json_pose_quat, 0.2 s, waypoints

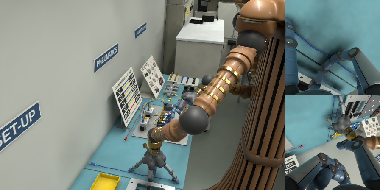R 382 140 289, 53 53 -67, 47 48 74, 0, tips 0 31 136, 30 0 179, 0 -22 88, -30 0 179. L 466 331 1, 0 0 -100, -6 -100 0, 0, tips 0 7 163, 136 0 166, 0 -8 162, -137 0 164. Base. Camera 252 1447 1071, 22 -87 -44, -97 -26 2
{"right": {"position": [0.382, 0.140, 0.289], "rotation": [0.157, 0.347, 0.845, 0.377], "gripper": 0.000, "thumb": [0.000, 0.031, 0.136], "index": [0.030, 0.000, 0.179], "middle": [0.000, -0.022, 0.088], "ring": [-0.030, 0.000, 0.179]}, "left": {"position": [0.466, 0.331, 0.001], "rotation": [0.001, -1.000, 0.028, -0.002], "gripper": 0.000, "thumb": [0.000, 0.007, 0.163], "index": [0.136, 0.000, 0.166], "middle": [0.000, -0.008, 0.162], "ring": [-0.137, 0.000, 0.164]}, "base": [0.000, 0.000, 0.000]}

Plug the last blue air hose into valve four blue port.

{"right": {"position": [0.383, 0.140, 0.288], "thumb": [0.000, 0.041, 0.109], "middle": [0.000, -0.021, 0.100], "ring": [-0.029, 0.000, 0.179]}, "left": {"position": [0.464, 0.332, -0.001], "rotation": [0.001, -1.000, 0.027, 0.003], "thumb": [0.000, -0.012, 0.144], "index": [0.130, 0.000, 0.170], "middle": [0.000, 0.020, 0.133], "ring": [-0.129, 0.000, 0.169]}}
